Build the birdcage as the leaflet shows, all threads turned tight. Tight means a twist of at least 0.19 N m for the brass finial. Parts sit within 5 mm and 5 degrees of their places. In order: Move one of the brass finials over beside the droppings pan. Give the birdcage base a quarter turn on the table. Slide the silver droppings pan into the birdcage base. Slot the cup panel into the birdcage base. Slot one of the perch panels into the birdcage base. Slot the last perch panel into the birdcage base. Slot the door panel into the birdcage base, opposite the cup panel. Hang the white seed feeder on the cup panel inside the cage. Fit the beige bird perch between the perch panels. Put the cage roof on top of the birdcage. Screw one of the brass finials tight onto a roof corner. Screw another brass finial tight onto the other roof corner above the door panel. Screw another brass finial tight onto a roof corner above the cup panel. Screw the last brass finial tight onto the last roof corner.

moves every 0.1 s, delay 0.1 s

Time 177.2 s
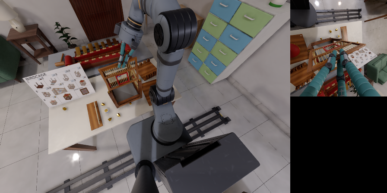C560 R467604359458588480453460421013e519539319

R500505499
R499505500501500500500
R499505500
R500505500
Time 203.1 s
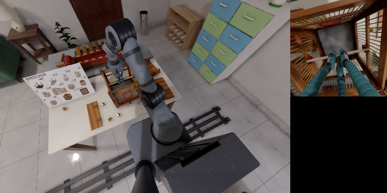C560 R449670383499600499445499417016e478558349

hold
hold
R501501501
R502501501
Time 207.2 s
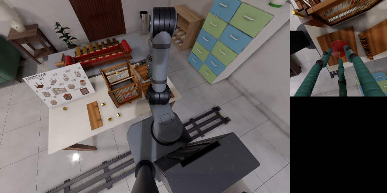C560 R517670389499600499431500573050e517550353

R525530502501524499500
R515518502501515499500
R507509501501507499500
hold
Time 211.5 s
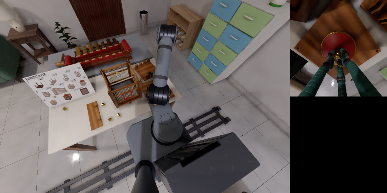C560 R530703390500600499463500593021e526572374

R500447502
R500441502
R500437501
R500435502
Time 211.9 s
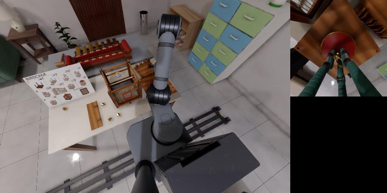C560 R530681390500600499463500593021e524557362

R500434502
R499435502
R499436502
R495439502501501500500
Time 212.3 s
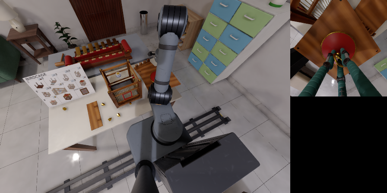C560 R530653391500600499463501593021e522545344

R489445501501502500500
R476458500500505500500
R462472499500508500500
R448485498500510500500
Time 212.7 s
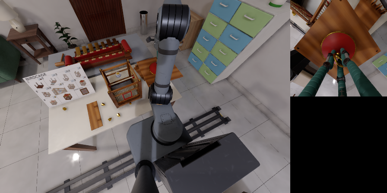C560 R525631391500600499467501595021e519542335

R439494497500512500500
R436499495500514500500
R436499495500514500500
R437499495500513500500
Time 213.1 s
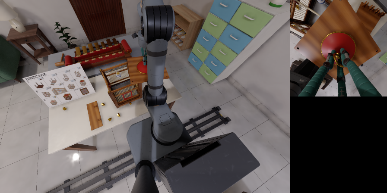C560 R500627390501600499486501599021e507542333

R437500495500513501500
R438502495500513501500
R441504495500513500500
R446507495500512500500
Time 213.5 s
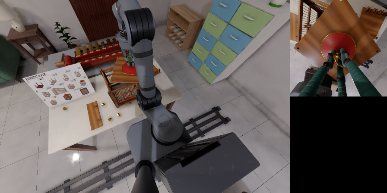C560 R473628388501600498506502600021e493545335

R453509496500510501500
R466507498501507501500
R479504499501505501500
R491500499
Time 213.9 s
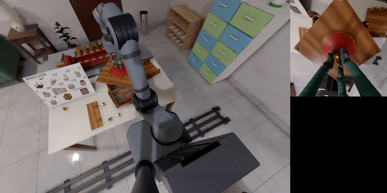C560 R453632386501600498522502598021e481549337

hold
R501498500500500500500
hold
hold
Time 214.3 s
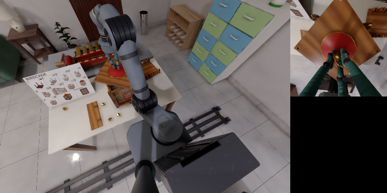C560 R450632386500600499524501597021e479550337

R501499500500497500500
R501499499500494500500
R501500499500489501500
R501500499501484501500
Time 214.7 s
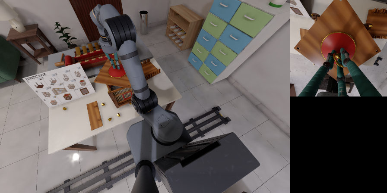C560 R450633386501600498520501598021e479550337

R502501498501481501500
R502501498501480500500
R502501498501479500500
R501501498501480501500
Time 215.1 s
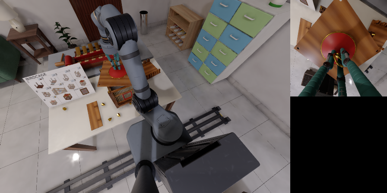C560 R451634386500600500492500600021e481549337

R501501498501481501500
R502500498501483500500
R501500499501487500500
R500499499500492501500
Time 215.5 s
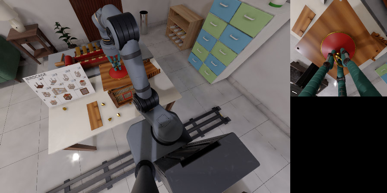C560 R451635385499600501464498593021e482548336

hold
R501498500500499500500
hold
hold
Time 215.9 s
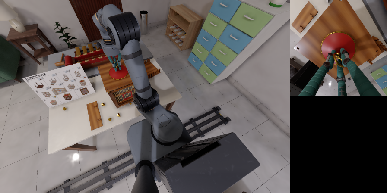C560 R451635385498600501457498590021e483548336

hold
hold
hold
hold
R501498500
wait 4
R500499499
R500500499
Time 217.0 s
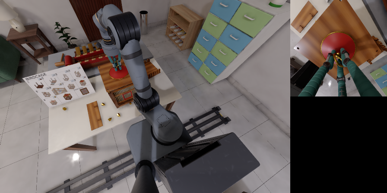C560 R452635385498600501457498590021e483548336

R499501499
R500502499
R500503500
R500504500
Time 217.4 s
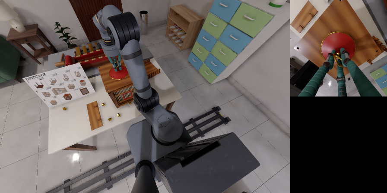C560 R451636385498600501456498590021e483548336

R500504499
R501504500
R501504500
R501504499
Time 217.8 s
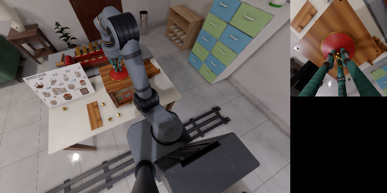C560 R451638385498600502456498590021e482548336

R500503499
R500503500
R500504500
R500503500
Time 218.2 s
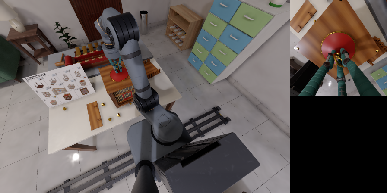C560 R451641385498600502456498590021e482548337

R500498500
R501497499
hold
hold
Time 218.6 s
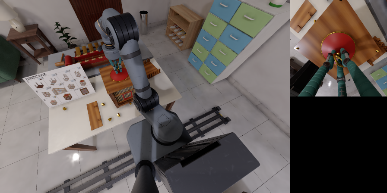C560 R451641385498600501456498590021e482549337

hold
R500498500
R500500500500500500524
hold
hold
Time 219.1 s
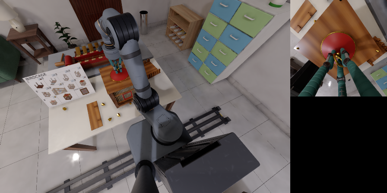C560 R451641385498600502456498590023e482549337

hold
hold
hold
hold
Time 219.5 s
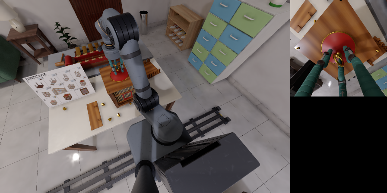C560 R451641385498600502456498590045e482549337

R500493500
R500484500
R500470500
R501456499500499500500
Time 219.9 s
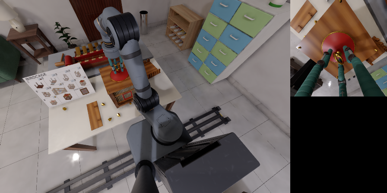C560 R451638385498600502456498590045e482548336

R500454499
R500462500500498500500
R496474498500495500500
R492484495499493499500
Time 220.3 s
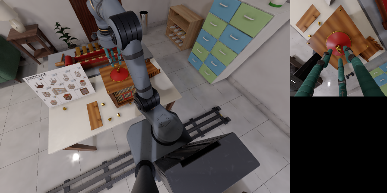C560 R451620385498600502455497589045e484546334

R481492488499489499500
R468496481500485500500
R457497473500481500500
R450499469500479500500
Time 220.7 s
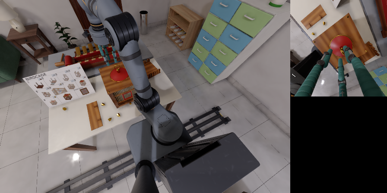C560 R443615380498600501441498581045e480547333

R446500467500478500500
R446501467500477500500
R450506469500477500500
R458514473500477500500
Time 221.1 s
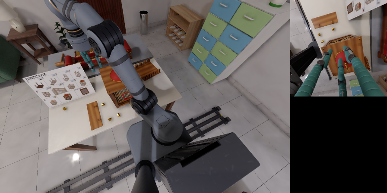C560 R421615367498600501418498557045e467551329

R469528481500477500500
R482541490500478500500
R491553496500478501500
R498560500500478501500
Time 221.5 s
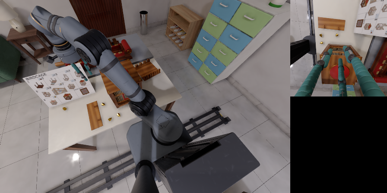C560 R407626358500600501403500526045e457556327

R500563501500477501500
R501564501500477501500
R501564501500478501500
R501563501500478501500
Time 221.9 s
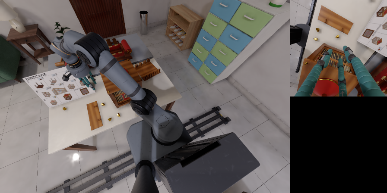C560 R406653357500600500400500491045e453560329

R501564501500478501500
R502564502500478501500
R502562502500478501500
R502559502501479501500
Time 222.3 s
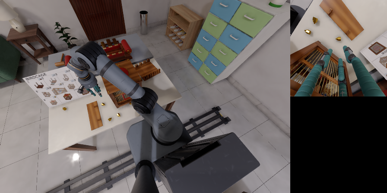C560 R406681357500600500409500459045e446572334

R501546502501484501500
R501532501500489501500
R501517501500494501500
hold
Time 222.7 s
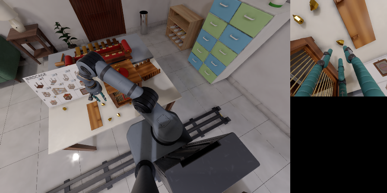C560 R406701358500600500422500437045e441585338

hold
hold
hold
hold
hold
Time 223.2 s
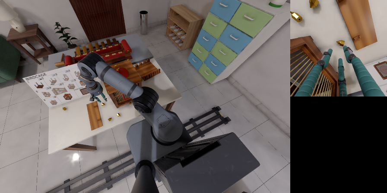C560 R406703358499600500423500436045e441586338

R500500501
hold
hold
R499502498
R499505494
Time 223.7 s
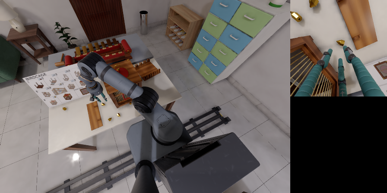C560 R406703358499600500423500436045e441586338

R500509489
R500512485500501500500
R500515485
R499517488
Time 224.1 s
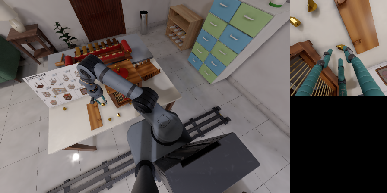C560 R406707353499600500422500437045e439587336

R500517494
R500515498
R500511500
R500507500
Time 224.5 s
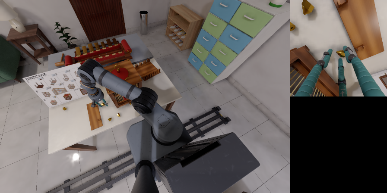C560 R406714351500600500422500437045e436592335

hold
hold
hold
R500500500500500500481
hold
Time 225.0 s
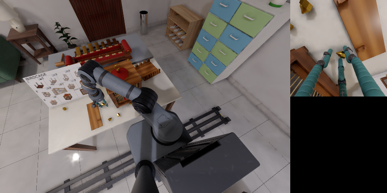C560 R405715351499600500422500437045e436593335

hold
hold
hold
hold
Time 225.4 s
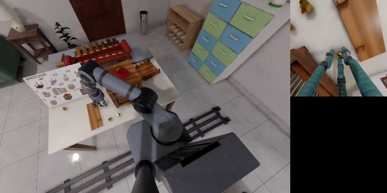C560 R405715351499600500422500437031e436593335

hold
R500500500500500500495
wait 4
R500497500
R500493500
R501485500500499499500
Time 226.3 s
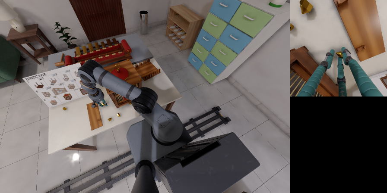C560 R406714351499600500422500437031e436593335

R501476501500497498500
R502464503498489493500
R504454504497480488500
R504445506498473484500
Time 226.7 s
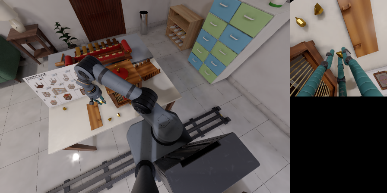C560 R406702352506600499430503428031e438587334

R505441508499469481500
R506438509502467479500
R506438509504466479500
R505438509507467480500
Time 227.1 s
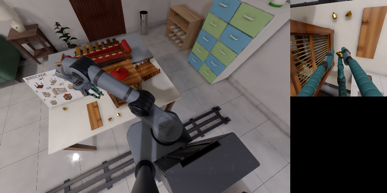C560 R409676355531595507472516405031e435583329

R505438510509467481500
R506440512512467482500
R507444516514467483500
R511455526515467485500
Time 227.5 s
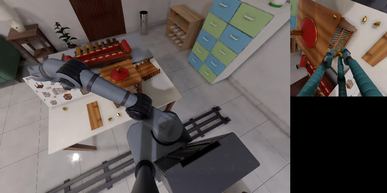C560 R411650360543582539525530408031e433576316

R514468536516467487500
R517482545517469489500
R518492548516471492500
R516500540513476495500
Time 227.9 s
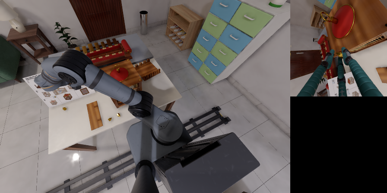C560 R418638376529560574569541440031e443563311

R512505528509483497500
R505508515505490498500
R501509506
R500507502
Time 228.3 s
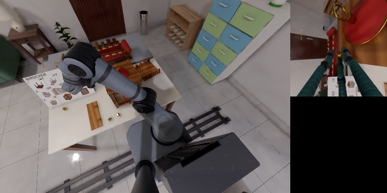C560 R422641387513550586582543463031e450560315

R501504501
hold
hold
hold
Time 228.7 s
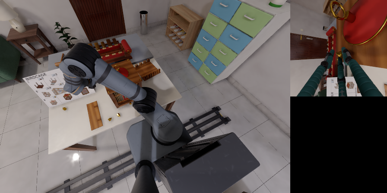C560 R422642387513550585582543462031e449561316

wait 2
R500503500
R500505501
R500506501
R500506500
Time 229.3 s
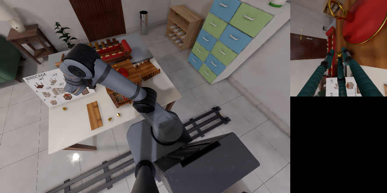C560 R422644387513550585582543462031e449561316

R499506498
R499504497
R499503496
R500502496
